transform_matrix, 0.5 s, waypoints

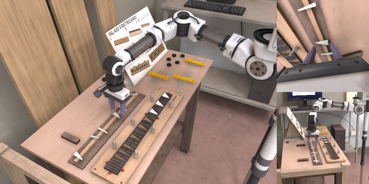R 706 306 43, 0 0 -100, 100 -4 0, 48. Base. Camera 175 887 753, 46 -64 -62, -82 -57 -2
matrix: 0.045 0.999 0.001 0.706 0.999 -0.045 -0.003 0.306 -0.003 0.001 -1.000 0.043; gripper: 0.048
base: 0.000 0.000 0.000

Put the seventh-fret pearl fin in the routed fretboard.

matrix: 0.045 0.999 -0.007 0.708 0.999 -0.045 -0.001 0.314 -0.001 -0.007 -1.000 0.029
